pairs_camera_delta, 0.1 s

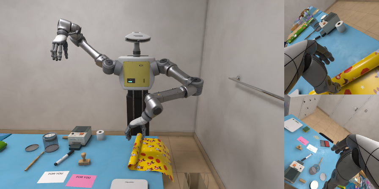R -509 -238 1053, 0 96 29, -3 29 -96, 104, tips 9 -10 133, 25 112 135, 7 113 135, -11 113 131. L -35 258 991, 0 96 28, 99 3 -12, 62, tips 12 -12 134, 25 -90 136, 6 -90 135, -11 -91 131. Camera 635, 0 -96 -28

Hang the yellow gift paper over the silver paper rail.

R: position x=+0 y=+0 z=+0 rotation rx=+0.0 ry=+0.0 rz=+0.1 | L: position x=-1 y=+32 z=+10 rotation rx=+0.0 ry=-0.1 rz=+0.0 grip=-8 thumb thumb_x=+0 thumb_y=-5 thumb_z=+0 index index_x=+0 index_y=+2 index_z=+0 middle middle_x=+0 middle_y=+1 middle_z=+0 ring ring_x=+0 ring_y=+1 ring_z=+0
